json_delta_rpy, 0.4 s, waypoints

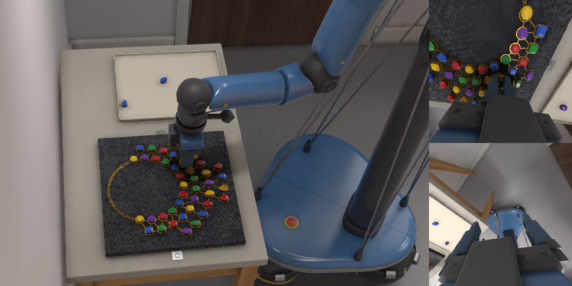R 530 8 142, 0 0 -100, 0 -100 0, 94. L 325 506 33, 1 1 -100, 57 -82 0, 14. Base. Camera -69 1438 1387, 21 -58 -79, -90 -44 9

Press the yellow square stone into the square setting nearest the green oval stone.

{"right": {"position": {"x": 2.1, "y": 2.8, "z": -1.1}, "rotation": {"roll": -0.2, "pitch": 0.1, "yaw": 0.0}}, "left": {"position": {"x": -0.1, "y": -0.7, "z": -12.9}, "rotation": {"roll": -0.9, "pitch": 0.6, "yaw": 0.0}, "grip": 0.00}, "base": {"forward": 0.2, "left": 0.2, "turn_left": 0.0}}
